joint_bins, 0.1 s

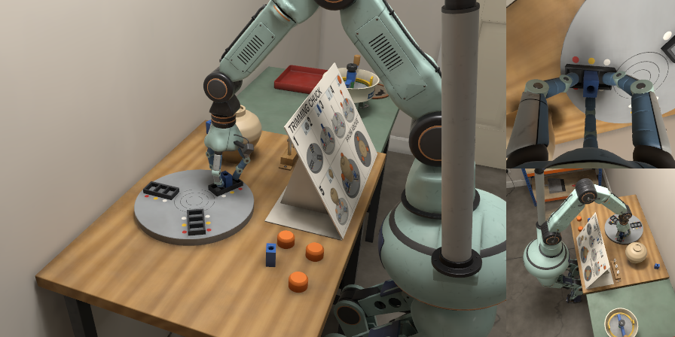R joints -4 23 108 1 38 -32, 449 43 56, 1 3 -100, 81 58 2, 41, tips 0 -29 146, 25 14 146, -24 13 146. Torso joints 198. Base. Camera -48 1036 766, 33 -78 -53, -92 -39 0

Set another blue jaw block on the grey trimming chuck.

128 126 128 128 131 128 76 128 128 128 128 128 128 128 128 128 128 128 128 128
